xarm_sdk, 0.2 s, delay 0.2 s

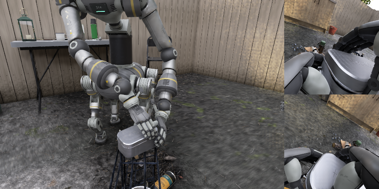R 602 297 420, -18 14 -97, 67 74 -2, 81, tips 12 -10 103, 18 95 101, 4 93 105, -11 94 101, -24 91 84. L 596 305 380, 64 -62 -45, -70 -71 -1, 81, tips 15 10 103, 19 -89 103, 5 -88 105, -10 -86 102, -23 -85 87. Camera 1201 412 790, -92 -20 -33, -22 98 0
right.set_servo_cartesian([601.6, 297.0, 419.9, -178.8, -13.3, 137.4])
right.set_gripper_position(850)
right.move_thumb(12.2, -10.0, 102.7)
right.move_index(17.6, 94.5, 100.9)
right.move_middle(3.5, 92.7, 105.0)
right.move_ring(-10.8, 93.6, 100.6)
right.move_little(-23.7, 91.0, 83.7)
left.set_servo_cartesian([595.9, 305.1, 379.7, -178.8, -63.2, -45.7])
left.set_gripper_position(850)
left.move_thumb(15.1, 9.9, 103.1)
left.move_index(18.8, -88.6, 102.5)
left.move_middle(5.1, -88.1, 104.7)
left.move_ring(-9.7, -86.1, 102.1)
left.move_little(-23.5, -84.6, 87.1)

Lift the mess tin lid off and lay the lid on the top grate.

right.set_servo_cartesian([600.9, 298.5, 423.2, -179.6, -14.0, 137.3])
right.set_gripper_position(804)
right.move_thumb(12.3, 26.0, 103.7)
right.move_index(17.6, 69.5, 105.9)
right.move_middle(3.8, 71.6, 106.0)
right.move_ring(-9.9, 82.5, 103.5)
right.move_little(-23.7, 85.8, 87.1)
left.set_servo_cartesian([597.5, 304.9, 373.8, -180.2, -62.8, -43.9])
left.set_gripper_position(744)
left.move_thumb(15.3, -33.3, 101.2)
left.move_index(16.7, -72.2, 105.4)
left.move_middle(4.1, -71.5, 104.7)
left.move_ring(-10.6, -79.4, 103.1)
left.move_little(-23.6, -84.7, 87.0)
